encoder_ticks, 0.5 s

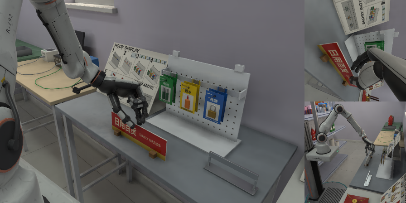R joints -36 34 110 130 -67 -82, 576 129 97, -10 -64 -76, 99 -13 -3, 22, tips 21 45 176, 34 88 178, 9 88 178, -14 57 94, -30 56 85. Torso joints 561. Base. Camera -4 -363 542, 73 53 -43, 59 -81 1
1642,2431,3302,3526,1291,1113,22,21,45,176,34,88,178,9,88,178,-14,57,94,-30,56,85,561,0,0,2048

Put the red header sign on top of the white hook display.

1641,2466,3300,3499,1305,1148,22,21,44,176,34,88,178,9,89,178,-14,57,94,-30,56,85,561,0,0,2048
